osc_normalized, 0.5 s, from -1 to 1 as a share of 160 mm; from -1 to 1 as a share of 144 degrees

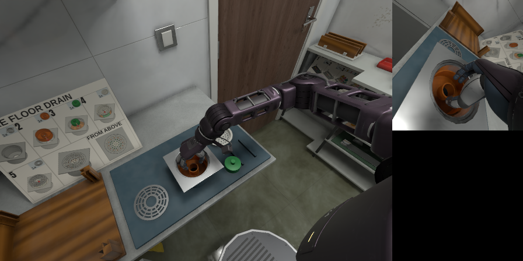R 451 45 974, 0 1 -100, 36 93 1, 40, tips 12 13 105, 20 64 105, 5 66 105, -9 36 47, -19 35 43. Base. Camera 182 183 1512, 54 -34 -77, -61 -78 -9

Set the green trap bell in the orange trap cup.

[-0.188, -0.315, 0.293, 0.003, -0.060, 0.083, 0.44, 0.006, 0.088, -0.012, -0.005, -0.064, -0.006, 0.000, -0.056, -0.006, 0.007, -0.015, 0.046, 0.003, -0.013, 0.040, 0.000, 0.000, 0.000]
